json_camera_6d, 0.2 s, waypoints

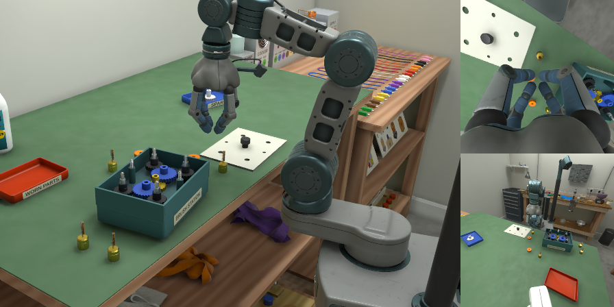R -38 -65 1229, -5 90 44, -76 25 -59, 17, tips 0 -19 157, 17 0 156, 0 17 156, -16 0 156. Base. Camera 1653, 5 -90 -44
{"arm": {"position": [-0.038, -0.065, 1.229], "rotation": [0.643, 0.368, -0.672, -0.765, 0.251, -0.594], "gripper": 0.017, "thumb": [0.000, -0.019, 0.157], "index": [0.017, 0.000, 0.156], "middle": [0.000, 0.017, 0.156], "ring": [-0.016, 0.000, 0.156]}, "base": [0.000, 0.000, 0.000]}

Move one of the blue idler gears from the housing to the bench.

{"arm": {"position": [-0.067, -0.059, 1.181], "rotation": [0.745, 0.329, -0.580, -0.665, 0.295, -0.686], "gripper": 0.022, "thumb": [0.000, -0.020, 0.158], "index": [0.020, 0.000, 0.157], "middle": [0.000, 0.020, 0.158], "ring": [-0.021, 0.000, 0.158]}, "base": [0.000, 0.000, 0.000]}
